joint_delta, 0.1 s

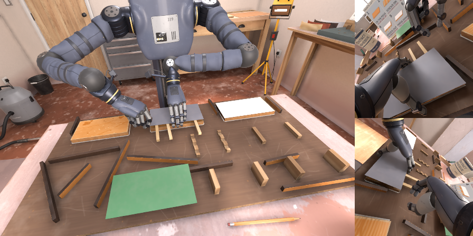R joints 56 57 -64 106 92 -61 -35, 484 -185 85, 0 0 -100, 26 96 0, 24, tips 15 27 124, 24 67 125, 7 66 126, -10 41 66, -21 39 60. L joints 67 14 -99 118 27 -94 102, 405 -45 35, 0 -3 -100, -100 7 0, 96, tips 14 26 115, 22 -117 118, 4 -115 120, -13 -115 117, -28 -107 100. Torso joints 634. Base. Camera 974 -116 482, -77 12 -63, 21 98 -6

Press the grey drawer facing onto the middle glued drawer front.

R540401472402524462418499t500500500i500499500r500500500l500500500 L502490499492508488495500t501499501i500498499m500496498r500496497l499493495 B500500500
